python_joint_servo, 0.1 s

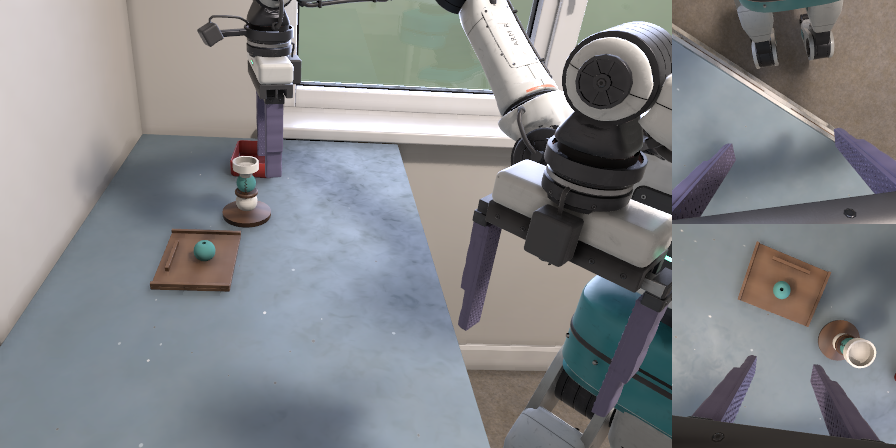R joints 20 134 -32 91 -49 86 8, 272 -592 170, 0 0 -100, -47 -88 0, 70. L joints 117 -1 -82 80 -64 102 -95, 365 -74 193, 0 0 -100, 0 100 0, 128. Torso joints 214. Base. Camera 782 78 555, -61 -61 -51, -73 68 6
right.servo_j([0.348, 2.332, -0.553, 1.584, -0.860, 1.493, 0.131])
right.gripper.move(0.070)
left.servo_j([2.048, -0.018, -1.427, 1.390, -1.116, 1.772, -1.652])
left.gripper.move(0.128)
torso.move(0.214)
base.move(0.000, 0.000, 0.000)

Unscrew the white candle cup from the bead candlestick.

right.servo_j([0.331, 2.334, -0.581, 1.540, -0.855, 1.490, 0.506])
